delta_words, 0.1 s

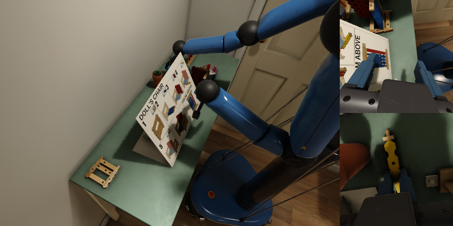R 48 767 832, -16 99 -2, 42 9 90, 16. L 204 613 573, 25 76 59, 78 21 -60, 74. Base. Camera 784, 5 79 62, 100 -6 0

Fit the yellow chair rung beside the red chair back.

R up 1 close 16 L right 0 tipaway 0 B500500500
